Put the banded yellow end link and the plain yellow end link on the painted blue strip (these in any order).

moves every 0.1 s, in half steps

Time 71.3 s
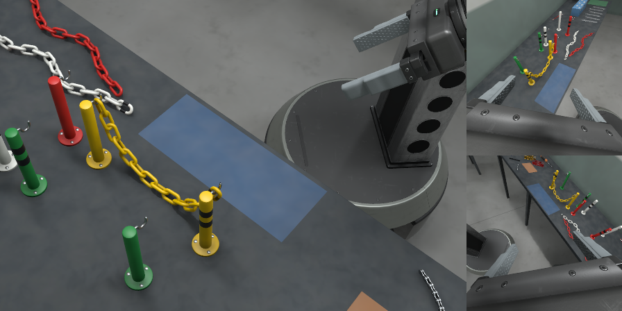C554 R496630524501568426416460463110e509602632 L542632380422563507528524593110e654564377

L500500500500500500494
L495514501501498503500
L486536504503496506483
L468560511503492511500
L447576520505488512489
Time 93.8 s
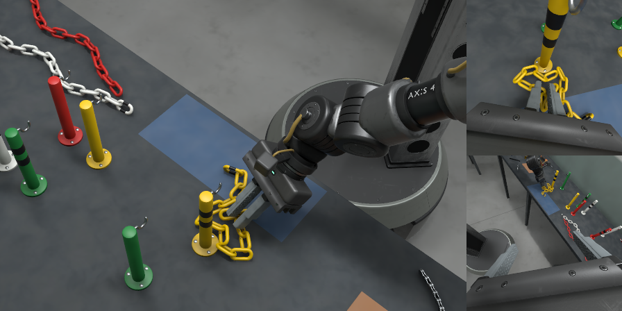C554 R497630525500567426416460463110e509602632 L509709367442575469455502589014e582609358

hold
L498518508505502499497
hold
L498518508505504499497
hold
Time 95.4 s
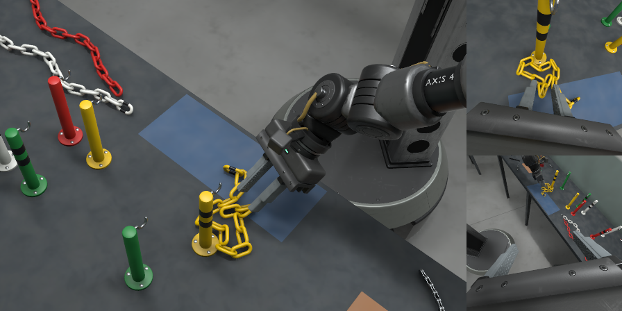C554 R496630524501567426416460463110e509602632 L515704375443577471456501590030e587605357

L519502523
hold
hold
hold
hold
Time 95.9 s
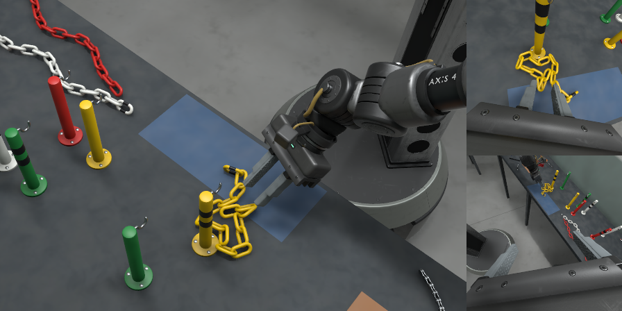C554 R496630524501568426416460463110e509602632 L516704377443577471456500590030e587606357

L501514498502514501497
L500526496502528501497
L497530494499526502497
L490524494
L486520496500502500496
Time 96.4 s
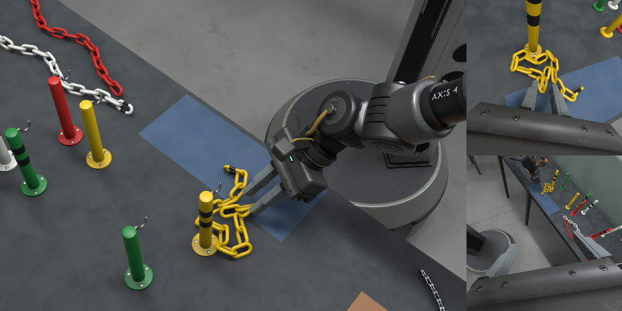C554 R496630524501568426416460463110e509602632 L515710376439576480469500595021e588607357

L486518496e479506504
hold
hold
hold
hold
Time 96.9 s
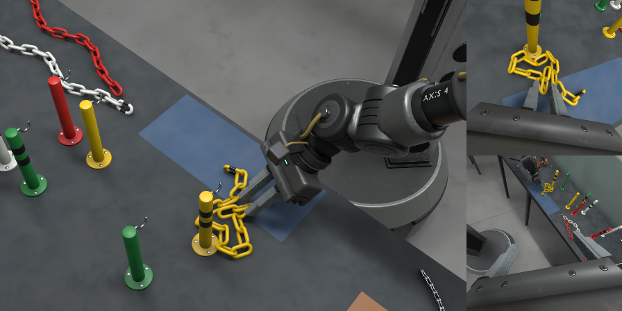C554 R496630524501568426416460463110e509602632 L514711375439576479468500595021e585608357

hold
hold
hold
hold
L500506500500500500497
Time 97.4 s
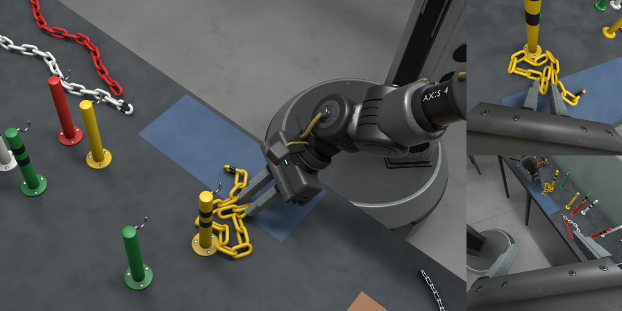C554 R496630524501568426416460463110e509602632 L514711375439576479468500595021e585608357

L500506500500500500497
hold
L500504500501500498497
hold
L500502500501500498497
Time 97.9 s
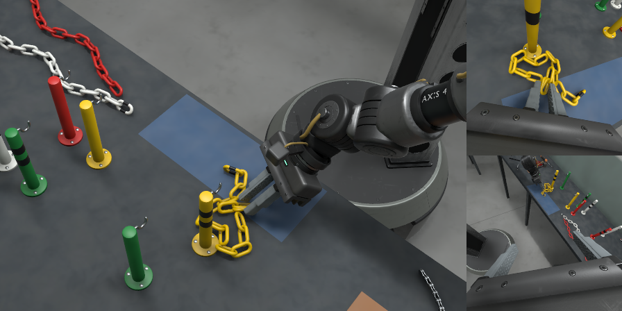C554 R496630524501568426416460463110e509602632 L513711375439576479468500595015e585608357

hold
L500502500500500500497
L500502500500500500497
L500502500500500500497
hold
L500502500500500500497
hold
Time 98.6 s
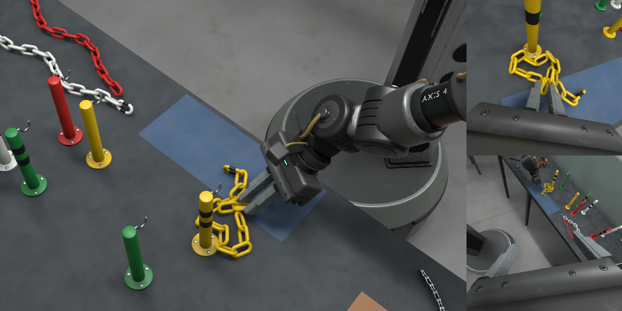C554 R496630524501568426416460463110e509602632 L513711375439576479468500595015e585608357

L500502500500500500497
L506500501500500500497
L517498507501502498497
L533494515501502498497
L555492525500500500497
L565494531500500500497
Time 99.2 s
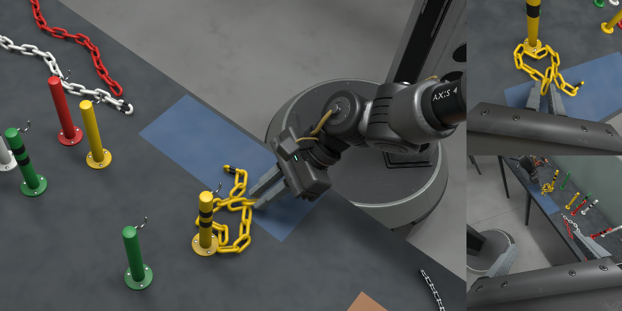C554 R496630524501568426416460463110e509602632 L519710378439577480469500595015e588607357

L562500529500500500497
L545504522500500500497
L530508516
L518506508500500500517
L509504505
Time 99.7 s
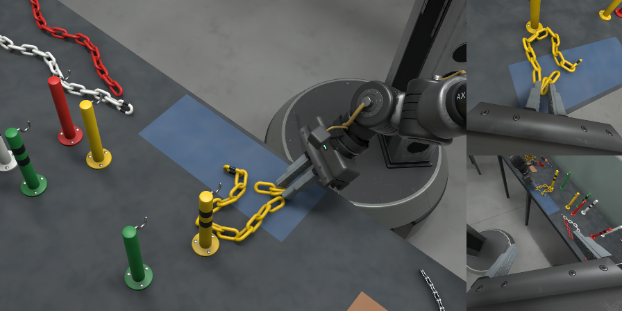C554 R496630524501568426416460463110e509602632 L529711383439577480469500595015e591609357

hold
hold
hold
hold
L502472501500500500506
L505440503500500500514
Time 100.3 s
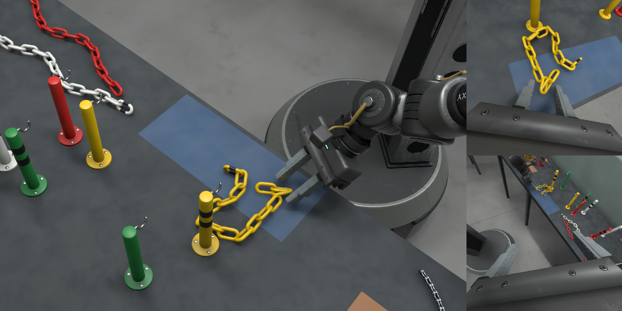C554 R496630524501568426416460463110e509602632 L530710383439577480469500595038e592608357

L514408504
L521396508
L521406508
L517430507
L508462502
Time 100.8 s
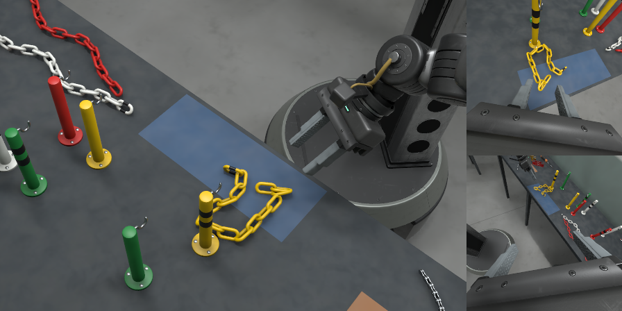C554 R496630524501567426416460463110e509602632 L534688385439577480469500595046e606593355

hold
hold
hold
hold
hold
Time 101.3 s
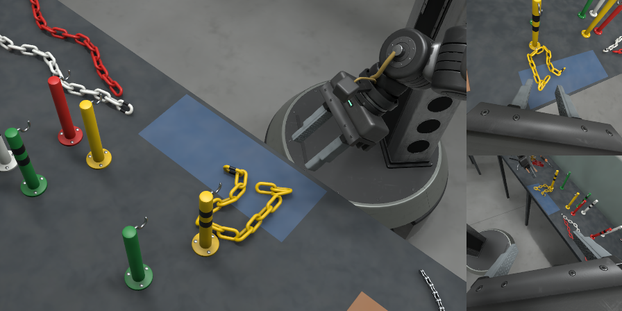C554 R496630524501568426416460463110e509602632 L535687385439577480469500595046e607592355

hold
hold
hold
hold
hold
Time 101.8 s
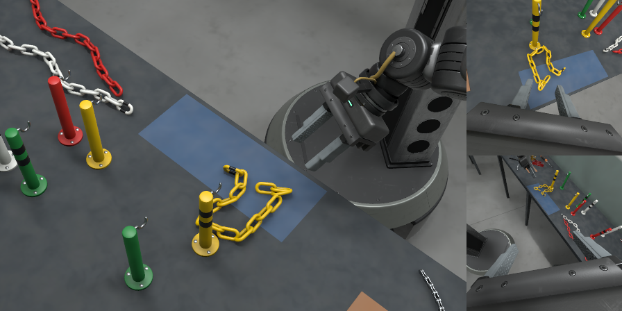C554 R496630524501568426416460463110e509602632 L535687385439577480469500595046e607592355

done
